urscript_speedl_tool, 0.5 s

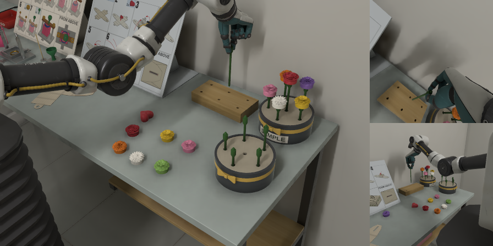R 102 531 1032, 0 100 0, 58 0 81, 0, tips 15 36 125, 16 59 126, 6 44 68, -10 40 60, -21 40 54. Base. Camera 725, -3 61 79, 100 5 0

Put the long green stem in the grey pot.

speedl(in_tool([-0.124, -0.164, -0.088, 0.00, 0.00, -0.41]), a=5)
rq_move(255)
set_thumb([0.000, 0.000, 0.000])
set_index([0.000, 0.000, 0.000])
set_middle([0.000, 0.001, -0.005])
set_ring([0.000, 0.003, -0.005])
set_little([0.000, 0.001, -0.002])
set_base([0.000, 0.000, 0.000])
